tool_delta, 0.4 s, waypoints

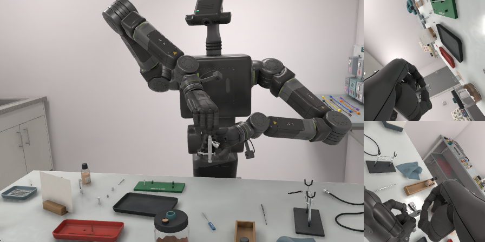R 68 282 936, 2 100 -7, 40 -7 -91, 0, tips 17 39 107, 19 51 108, 7 43 68, -9 41 60, -22 40 55. L 64 351 930, -37 24 -90, 92 0 -38, 0, tips 18 -35 106, 19 -55 108, 7 -45 62, -10 -43 56, -22 -42 51. Base. Camera 502, -1 24 97, 100 4 0

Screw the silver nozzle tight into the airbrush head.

R499498499500496565500t500503499i500497498m500500501r500500500l500500500 L500500500t502480488i505520485m500500499r500500500l501500499 B500500500
